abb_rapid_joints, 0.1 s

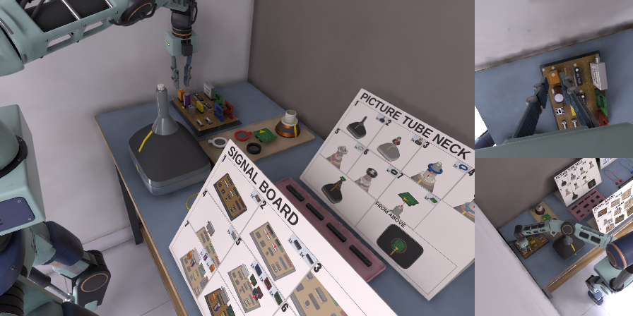R joints -24 80 45 40 -41 66 -41, 572 462 101, -1 14 -99, 100 2 -1, 27. Torso joints 422. Base. Camera 182 -525 624, 43 64 -64, 86 -51 6
MoveAbsJ [-24.0,80.0,44.9,39.8,-41.0,65.7,-40.7], vmax, fine, tool0;
g_MoveTo 27.1;
Set_torso [422.4];
Set_base [0.0,0.0,0.0];

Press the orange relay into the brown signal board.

MoveAbsJ [-23.4,75.1,46.3,40.5,-40.0,70.2,-40.3], vmax, fine, tool0;
Set_base [0.0,0.3,0.0];
